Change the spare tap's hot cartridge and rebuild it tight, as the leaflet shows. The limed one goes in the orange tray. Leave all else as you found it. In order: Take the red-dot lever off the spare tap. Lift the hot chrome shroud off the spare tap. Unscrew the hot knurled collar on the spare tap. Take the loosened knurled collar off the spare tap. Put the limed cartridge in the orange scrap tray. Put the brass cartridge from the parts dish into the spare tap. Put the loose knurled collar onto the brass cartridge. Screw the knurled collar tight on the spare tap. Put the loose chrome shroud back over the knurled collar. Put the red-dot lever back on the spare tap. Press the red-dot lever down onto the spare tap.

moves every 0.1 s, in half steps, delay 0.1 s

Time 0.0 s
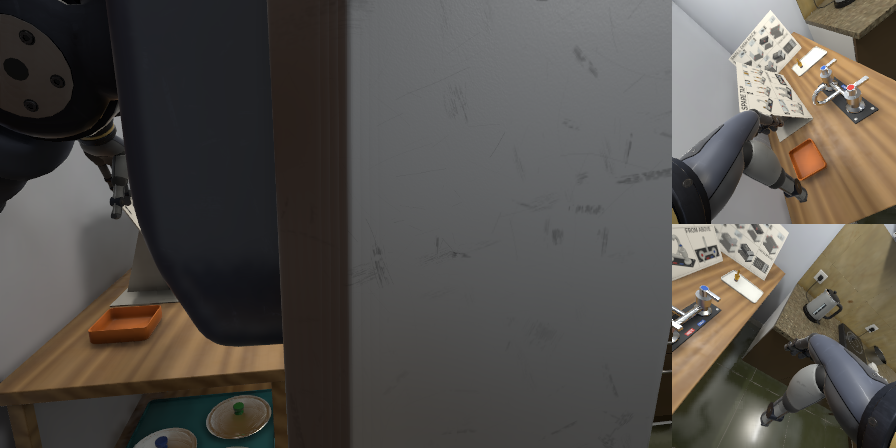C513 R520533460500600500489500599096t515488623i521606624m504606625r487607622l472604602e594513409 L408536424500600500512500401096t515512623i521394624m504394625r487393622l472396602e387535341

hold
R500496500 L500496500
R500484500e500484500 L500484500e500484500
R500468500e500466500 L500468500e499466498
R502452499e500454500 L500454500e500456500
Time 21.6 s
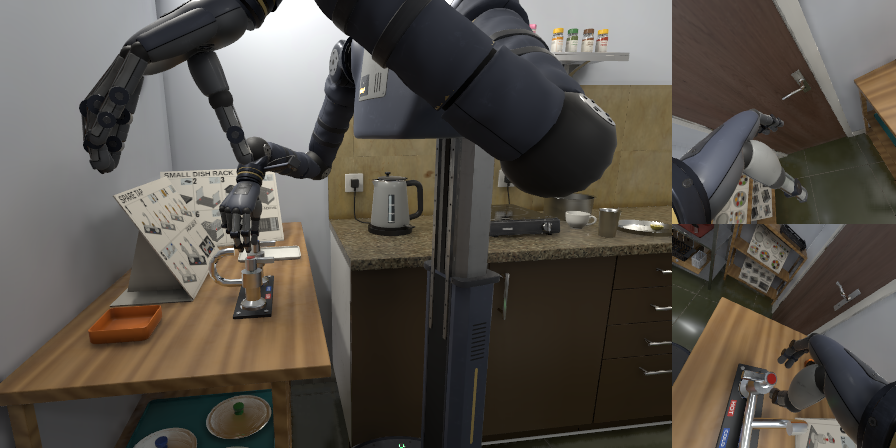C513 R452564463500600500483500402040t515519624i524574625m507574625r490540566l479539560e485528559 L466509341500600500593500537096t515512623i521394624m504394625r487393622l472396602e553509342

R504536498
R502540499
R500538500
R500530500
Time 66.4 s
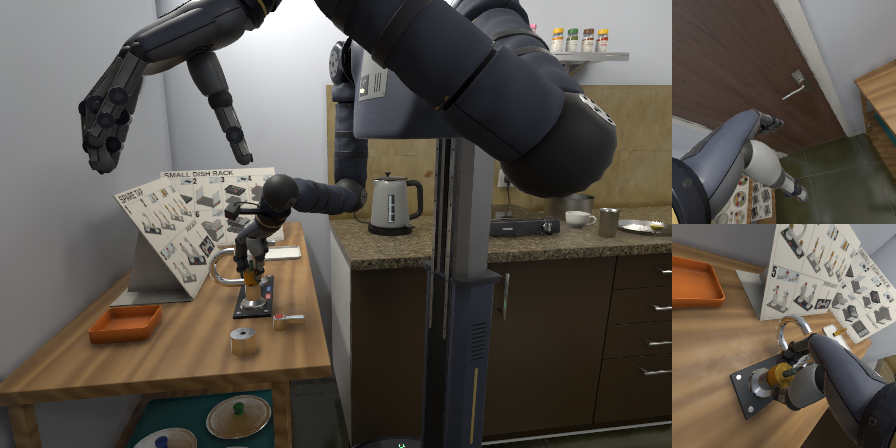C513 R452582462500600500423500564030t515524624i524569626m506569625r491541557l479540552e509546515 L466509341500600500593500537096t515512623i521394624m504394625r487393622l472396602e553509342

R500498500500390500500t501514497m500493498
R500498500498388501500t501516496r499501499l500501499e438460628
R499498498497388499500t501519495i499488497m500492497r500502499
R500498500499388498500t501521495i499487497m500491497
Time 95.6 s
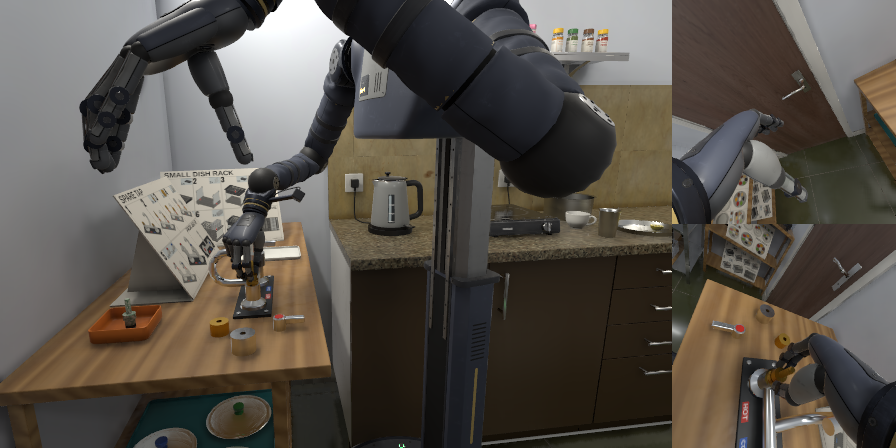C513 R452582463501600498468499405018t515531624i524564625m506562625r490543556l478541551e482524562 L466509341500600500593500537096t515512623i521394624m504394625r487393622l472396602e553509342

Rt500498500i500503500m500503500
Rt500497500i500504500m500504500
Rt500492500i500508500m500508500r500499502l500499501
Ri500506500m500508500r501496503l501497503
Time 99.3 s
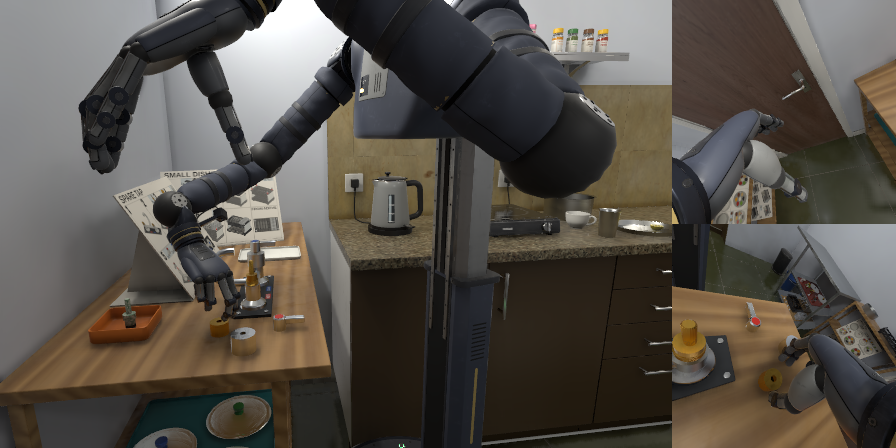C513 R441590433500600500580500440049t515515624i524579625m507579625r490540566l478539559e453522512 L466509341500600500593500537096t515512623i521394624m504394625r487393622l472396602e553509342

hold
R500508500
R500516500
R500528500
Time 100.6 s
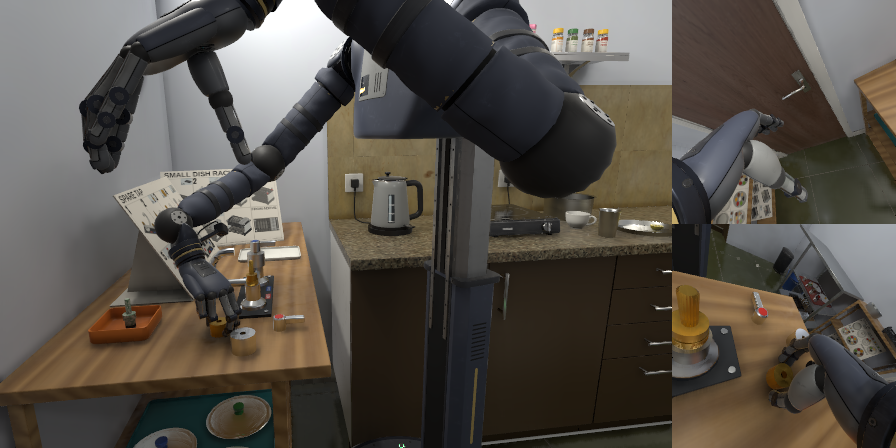C513 R441598433500600500580500440044t515518625i524577625m507576625r490540566l478539559e456523508 L466509341500600500593500537096t515512623i521394624m504394625r487393622l472396602e553509342

Rt500505500i500495500m500495500
Rt500504500i500495500m500495500
Rt500504500i500495500m500495500
Rt500501500i499500500m500499500
Rt501509498i499497499m500497499r500500499l501500499
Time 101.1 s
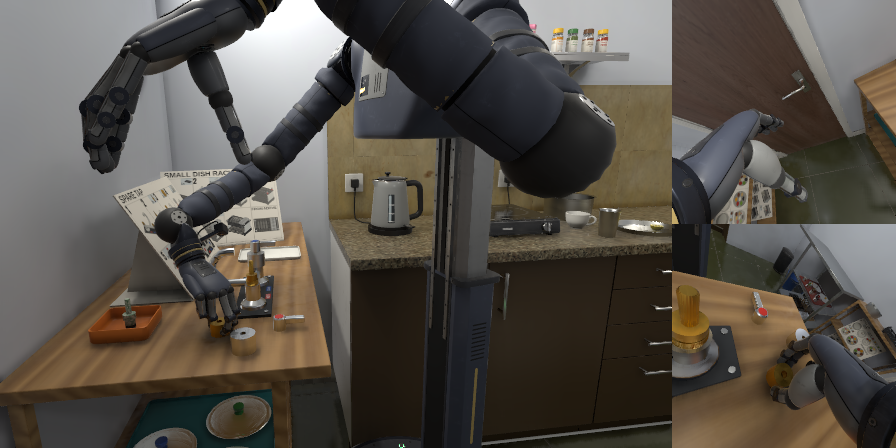C513 R441598433500600500580500440033t515523625i524570625m507570626r490540566l478539559e456523508 L466509341500600500593500537096t515512623i521394624m504394625r487393622l472396602e553509342

Rt502518495i499493498m499493497r500500497l501500497
Rt502523493i499489497m499490496
Rm500490496r500500497l501500497
Ri499488497m500489496r500500497
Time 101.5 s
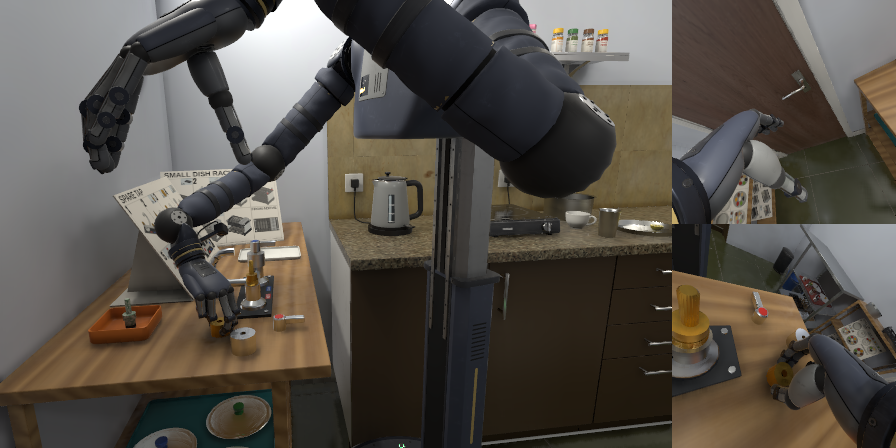C513 R441598433500600500580500440030t515525624i524570625m506570625r490540564l479539557e456523508 L466509341500600500593500537096t515512623i521394624m504394625r487393622l472396602e553509342

Rt501521494r500500497l501501498
Rr500500497l500500498
hold
R500498500r500501497l500500498
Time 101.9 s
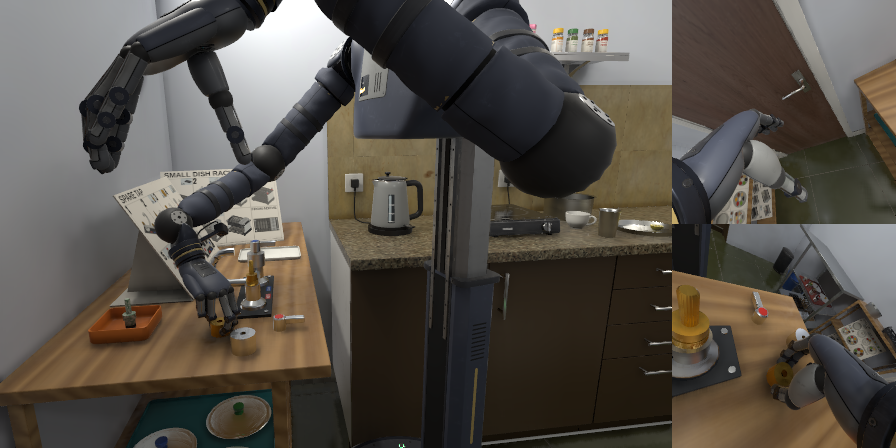C513 R441598433500600500580500440029t515525624i524570625m506569625r490540560l479539554e456523508 L466509341500600500593500537096t515512623i521394624m504394625r487393622l472396602e553509342

R500488500500494500500
R501472502500486500500
R500452500500476500500r499501499l500501499
R500438500500468500500
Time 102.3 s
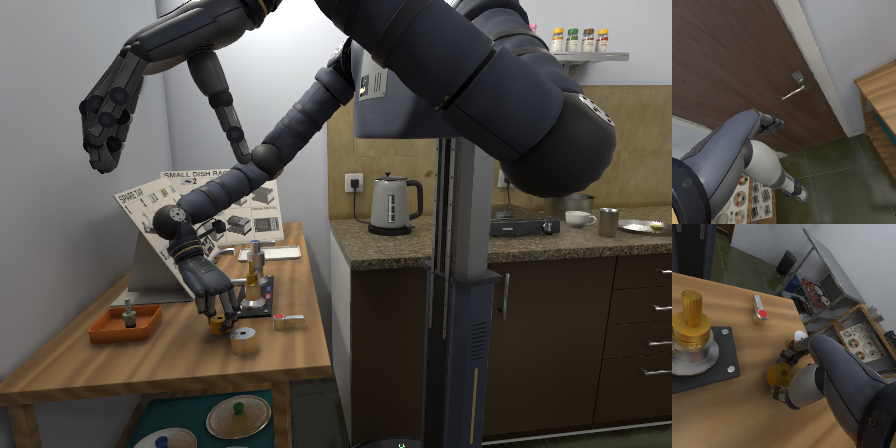C513 R441595433500600500583500444029t515525624i524570625m506569625r491541558l479539552e455522508 L466509341500600500593500537096t515512623i521394624m504394625r487393622l472396602e553509342

R500430500500464500500
R501430502502462499500r500501499l500501499
R502432504502462499500
R503436507500462500500
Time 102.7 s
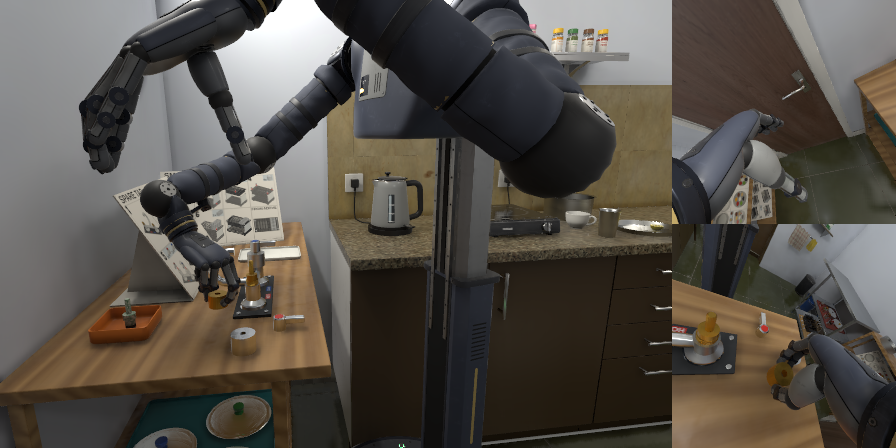C513 R441582433500600500594500467029t515525624i524570625m506569625r490541557l478541551e450517506 L466509341500600500593500537096t515512623i521394624m504394625r487393622l472396602e553509342

R506444515500464500500e479472496
R510452522502464499500e481474502
R512460532502464499500
R514468537500462500500
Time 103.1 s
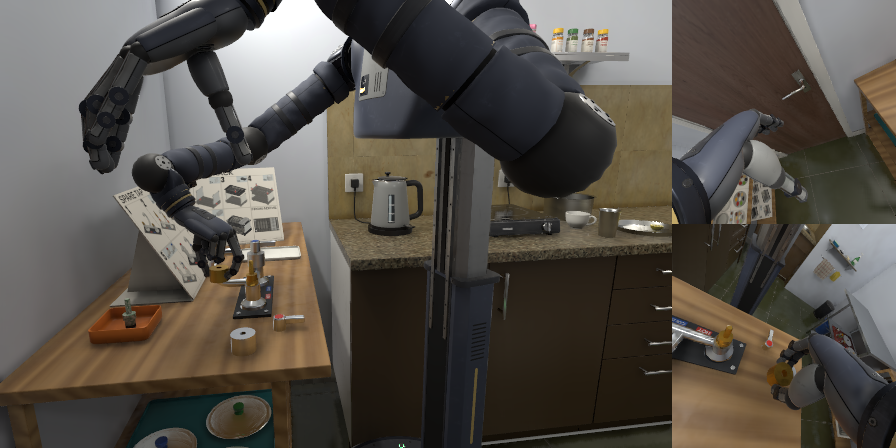C513 R442569436500600500600500493029t515525624i524570625m506569625r490542556l478541551e445511506 L466509341500600500593500537096t515512623i521394624m504394625r487393622l472396602e553509342

R518476547500462500500
R521482552502464499500e486484532
R522488560502464499500e478470540
R524492564502464499500e476462544
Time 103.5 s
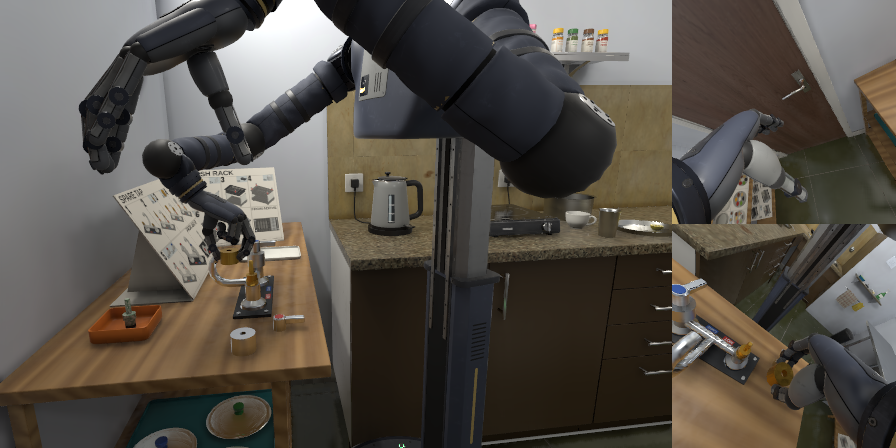C513 R446564446499600500598501521029t515525624i524570625m506569625r490542556l478541551e443509511 L466509341500600500593500537096t515512623i521394624m504394625r487393622l472396602e553509342

R525494566501464497500e481466541
R525500561501464497500e485468535
R517518543500464500500e491482515
R508536523500468500500
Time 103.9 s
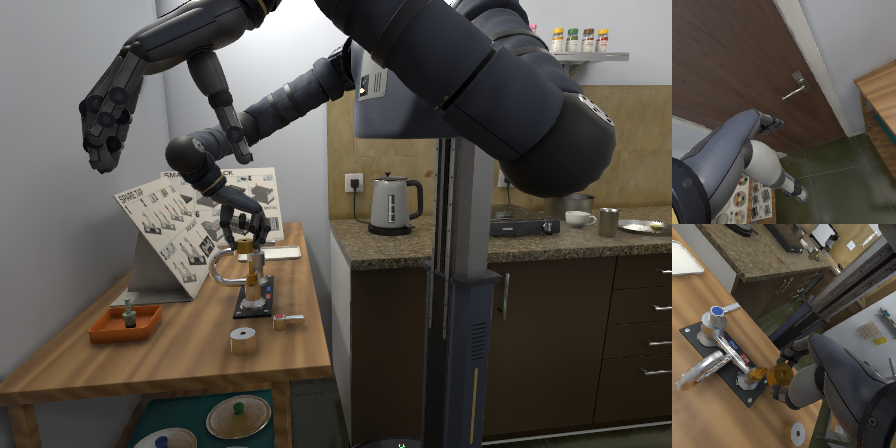C513 R451563459500600500589500546029t515525624i524570625m506569625r490542556l478541551e439501520 L466509341500600500593500537096t515512623i521394624m504394625r487393622l472396602e553509342

R503538507502482499500
R500530500502494499500
R502518499
hold
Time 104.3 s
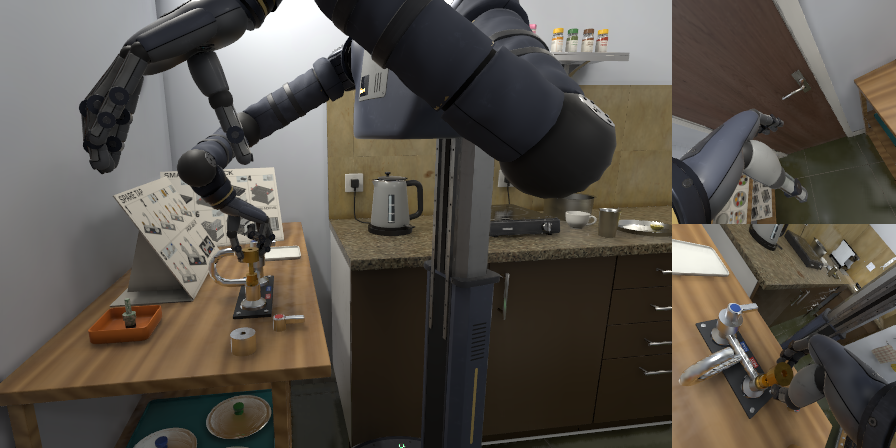C513 R452570462500600500581500559029t515525624i524570625m506569625r490542556l478541551e439503519 L466509341500600500593500537096t515512623i521394624m504394625r487393622l472396602e553509342

hold
hold
R497508499
R497520499
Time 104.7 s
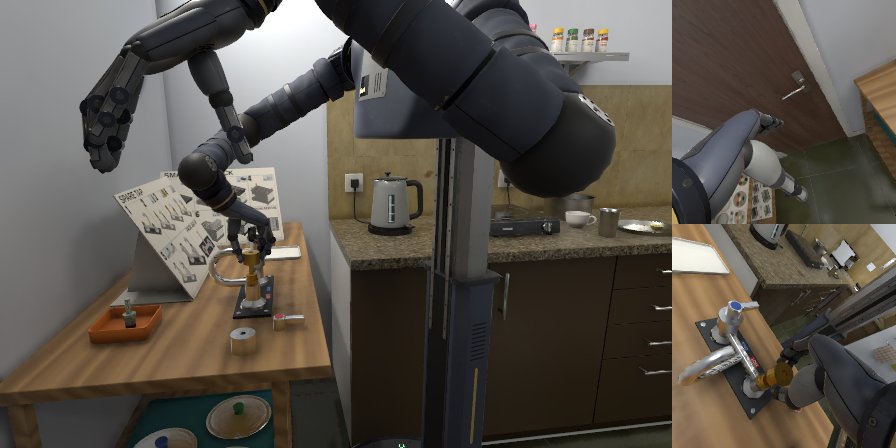C513 R452571462500600500581500559029t515525624i524570625m506569625r490542556l478541551e439503519 L466509341500600500593500537096t515512623i521394624m504394625r487393622l472396602e553509342

R500526500
R501526502500498500500
R501524502500488500500
R501520502500478500500
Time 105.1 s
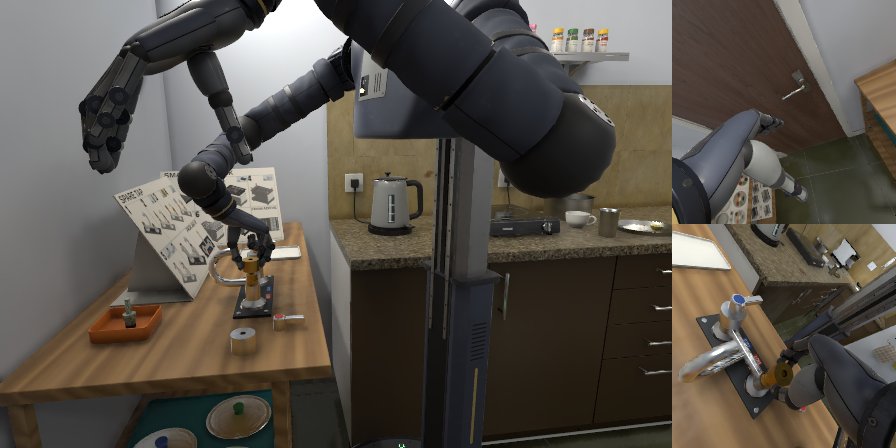C513 R452576462500600500580500560029t515525624i524570625m506569625r490542556l478541551e440505518 L466509341500600500593500537096t515512623i521394624m504394625r487393622l472396602e553509342

R503518501498472501500
R500516500498472501500
R500516500500474500500
R501512502500476500500
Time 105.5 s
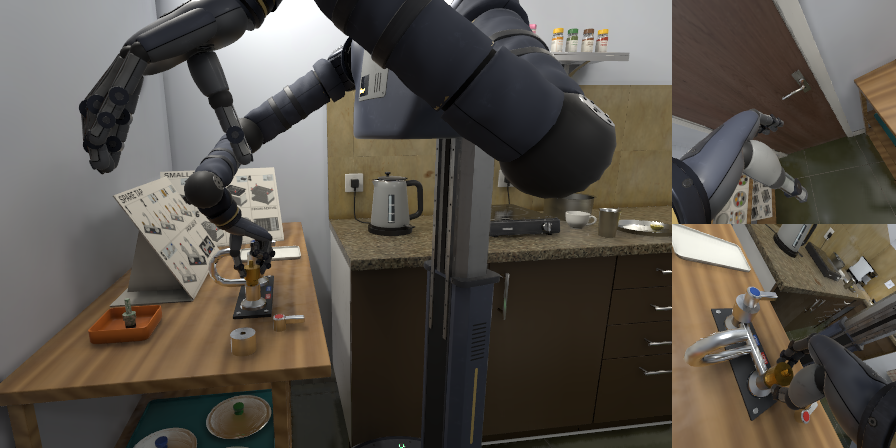C513 R452580462500600500568500573029t515525624i524570625m506569625r490542556l478541551e441506514 L466509341500600500593500537096t515512623i521394624m504394625r487393622l472396602e553509342

R501508502
Rt500522494r500501499l500501500
hold
hold
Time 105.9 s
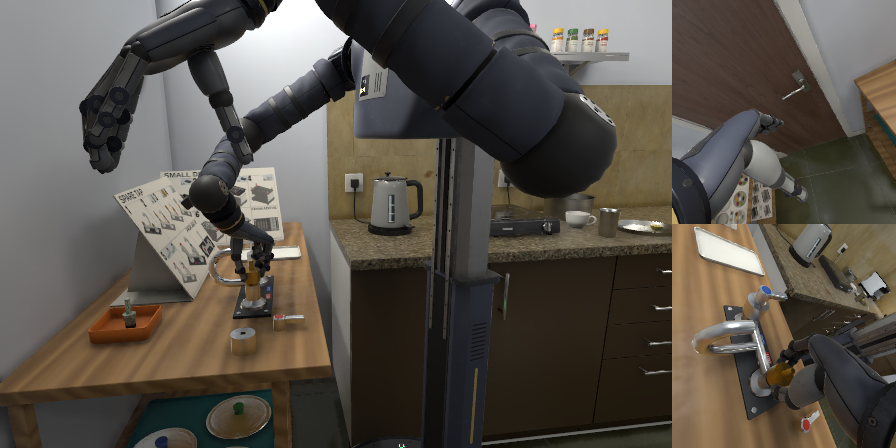C513 R452581462500600500560500580029t515525624i524569625m506569625r490542556l478542551e441506512 L466509341500600500593500537096t515512623i521394624m504394625r487393622l472396602e553509342

R500502500500546500500
R500502500500592500500e509512551
R501502502500614500500
R501502502500616500500
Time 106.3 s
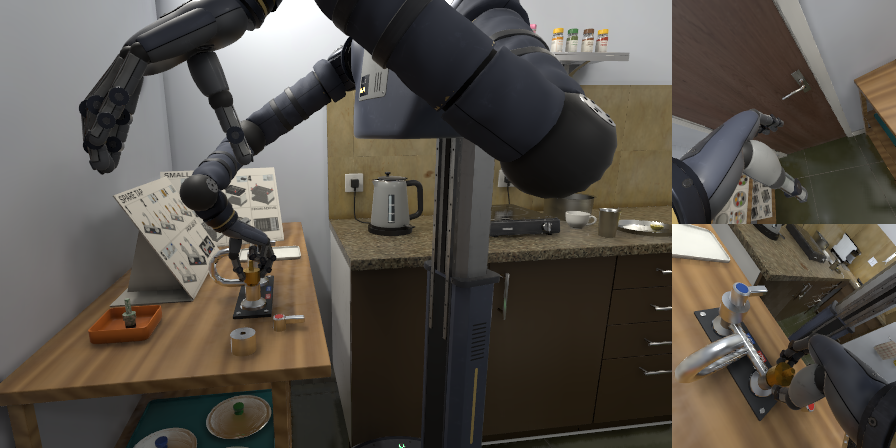C513 R452581462500600500587500549029t514525624i525569625m506569625r490543555l478542551e442508517 L466509341500600500593500537096t515512623i521394624m504394625r487393622l472396602e553509342

R502502499500616500500e523512592
R502504499500616500500
R502502499497616499500
R502502499497616499500t504522493m500490497
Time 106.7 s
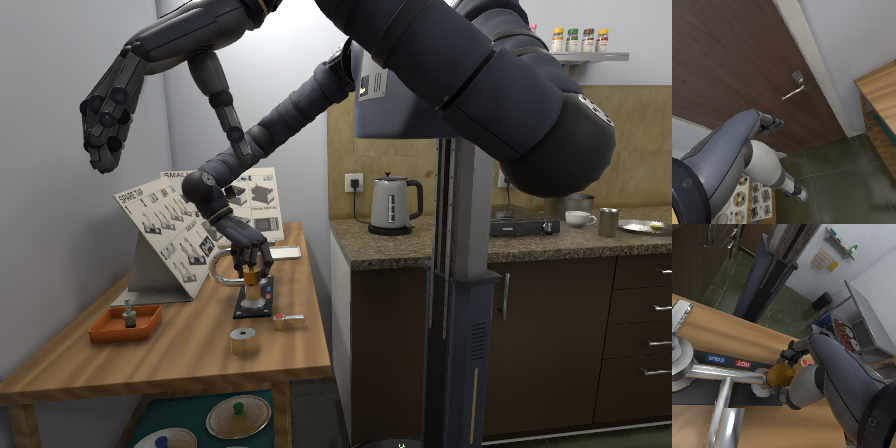C513 R452582463499600501595501468029t513525624i525569625m506569624r490543555l478542551e446510535 L466509341500600500593500537096t515512623i521394624m504394625r487393622l472396602e553509342

R500502500498614501500e544496590
R502502499500612500500
R501502497497608499500e565518568
R501502497497604499500e596552554
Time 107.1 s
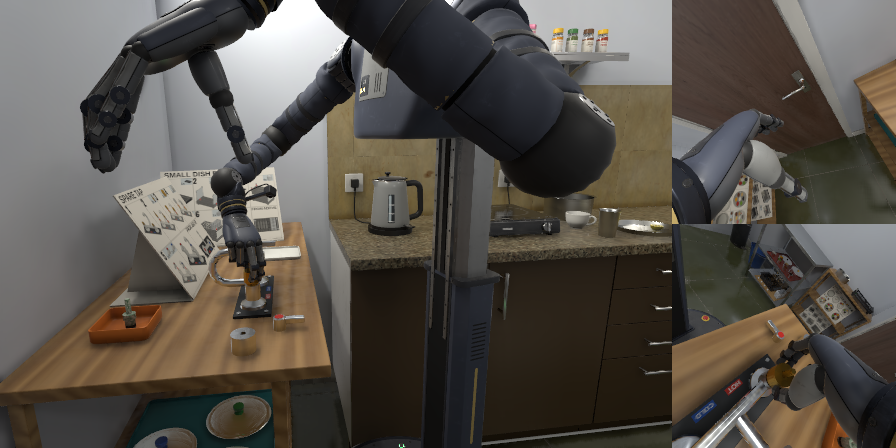C513 R452582463500600501542501409029t513525624i524569625m506569625r490543555l478542551e455510554 L466509341500600500593500537096t515512623i521394624m504394625r487393622l472396602e553509342

R502502499498602501500e609566535
R502502499500602500500
R501502497500604500500e617572492
R500502496499608503500
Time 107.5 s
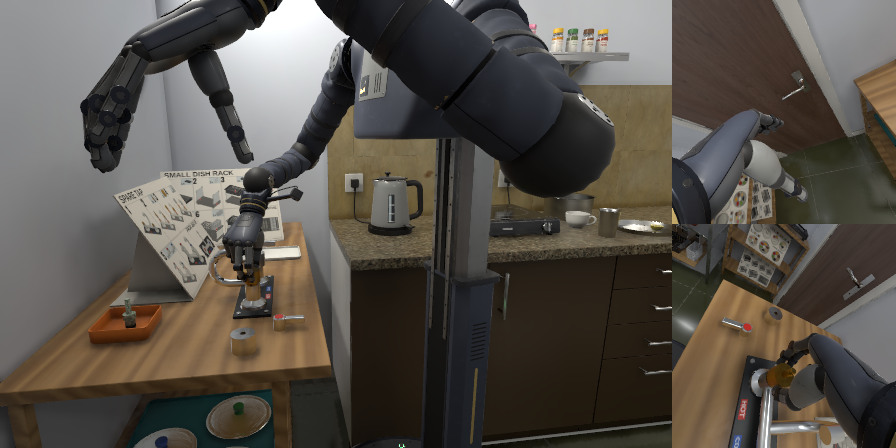C513 R452582463501600501471501404029t513524624i524568625m506569625r490543555l478542551e475521562 L466509341500600500593500537096t515512623i521394624m504394625r487393622l472396602e552509342

R501502497499614503500t505524493i498491498
R499502498501618502500
R499502498500618500500
R500502500500618500500e590546377
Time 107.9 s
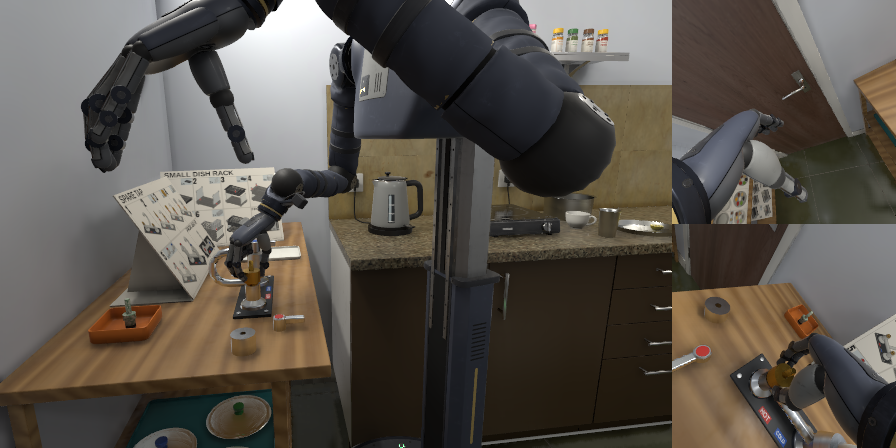C513 R452582462500600500410500456029t513524624i524568625m506569625r490543555l478542551e503538550 L466509341500600500593500537096t515512623i521394624m504394625r487393622l472396602e553509342

R500502500502618499500e525528393
R499502498503616501500e500520391
R499502498503616501500e510514375
R499502498500616500500t505523494e494506378
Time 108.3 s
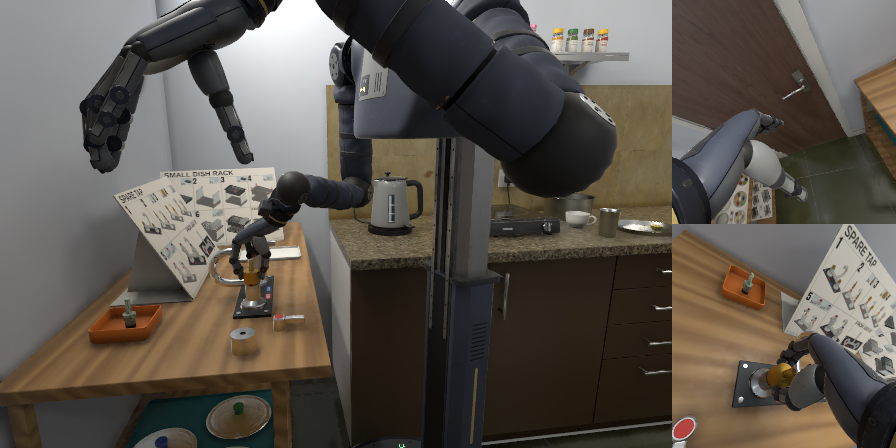C513 R452582463500600500407500537029t514524624i524569625m506569625r490543555l478542551e514545527 L466509341500600500593500537096t515512623i521394624m504394625r487393622l472396602e553509342

R499502498502600499500t503514497i499494498m500494498e468500412
R499502498502556499500t500502500i500499500m500499500
Rt499498500i500501500m500501500
Rt500497500i500502500m500502500
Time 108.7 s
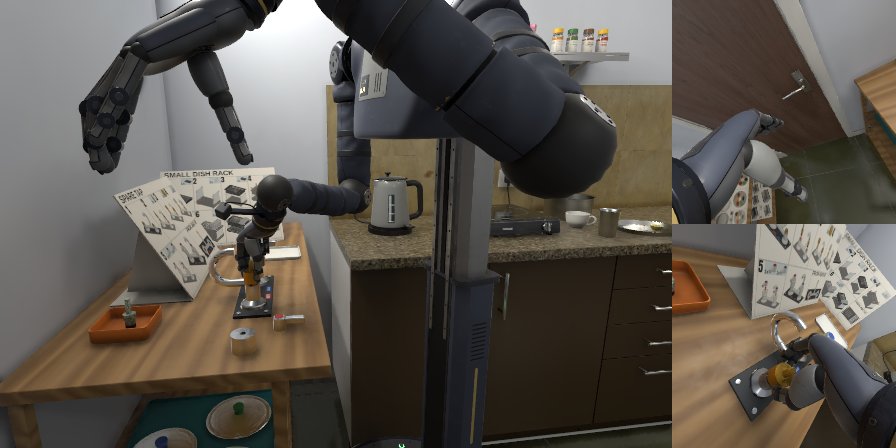C513 R452582462500600500441500581031t513524624i524570625m506571625r490543555l478542551e511545509 L466509341500600500593500537096t515512623i521394624m504394625r487393622l472396602e553509342

Rt501496500i500503500m500503500
Ri500503500
Rt500497500r500500501
Rt501498500m500501500r500499502l500499501
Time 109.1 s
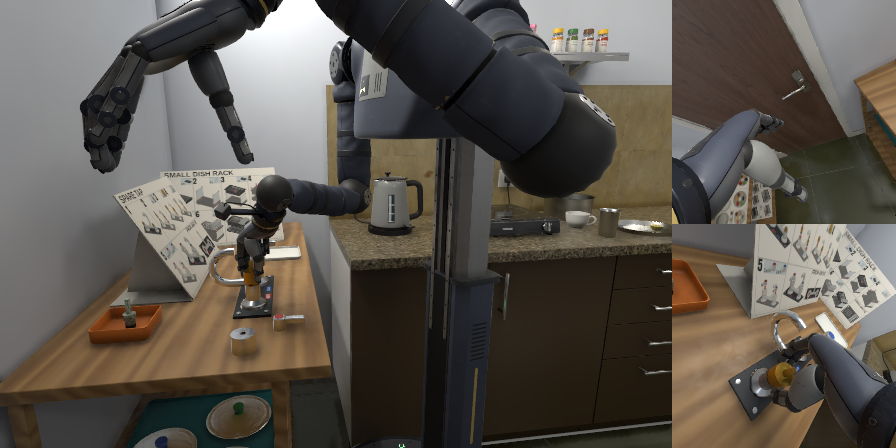C513 R452582462500600500441500581039t514520624i524573625m506574625r490543556l478542551e511545508 L466509341500600500593500537096t515512623i521394624m504394625r487393622l472396602e553509342

Rt501499500r500498506l500498503
Rm500501500r500499504l500499504
Ri500501500r500499506l501499503
Rr500499505l501498504
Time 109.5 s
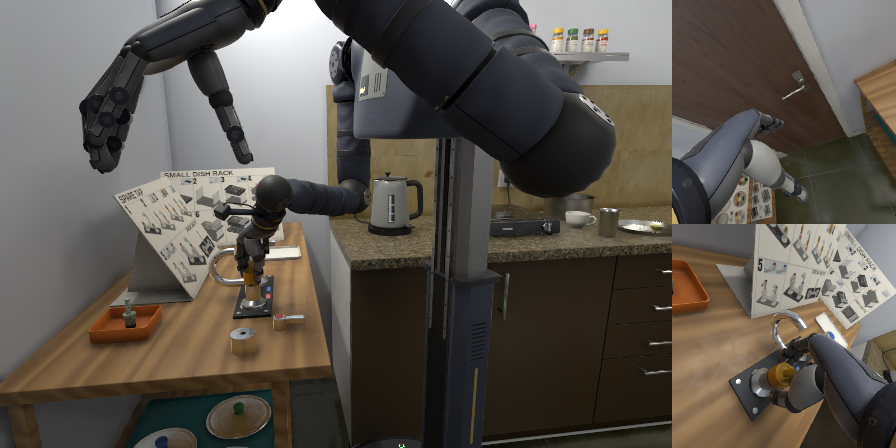C513 R452582462500600500441500581041t514519624i524574625m506575625r490541561l478541554e511545508 L466509341500600500593500537096t515512623i521394624m504394625r487393622l472396602e553509342

Rt501500500
R500500500500484500500r500500502l501499503
R499500503500442500500e486502572
R499500503500404500500
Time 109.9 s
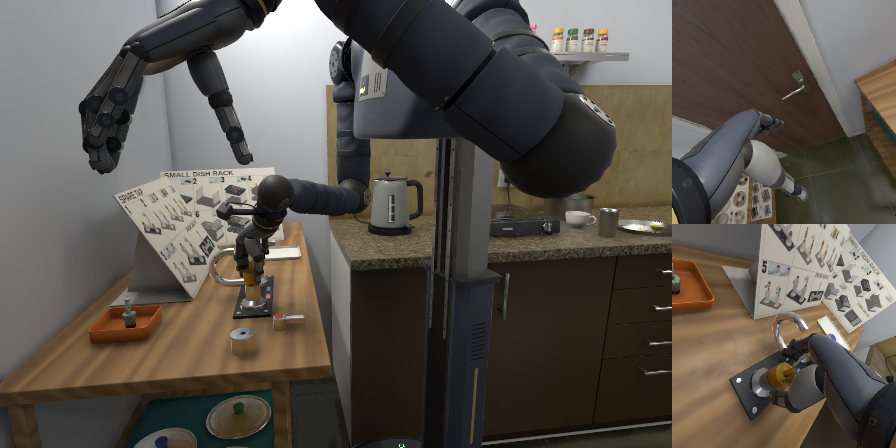C513 R452582462500600500434500575041t515519624i524575625m506575625r490540565l479538558e511546510 L466509341500600500593500537096t515512623i521394624m504394625r487393622l472396602e553509342

R502500504500388500500l500501501
R503500501498384501500e449472638
R502500499497384499500l500500501
R500500500499384498500
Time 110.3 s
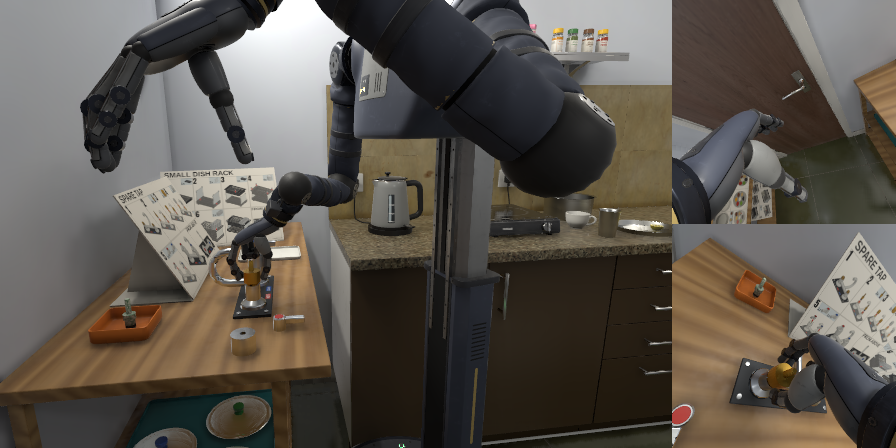C513 R452582462500600501400500504041t515519624i524575625m506575625r490540566l479539559e503543535 L466509341500600500593500537096t515512623i521394624m504394625r487393622l472396602e553509342

R500500500499384498500e407428611
R500498500497386499500
R500498500497386499500
R500498500497390499500
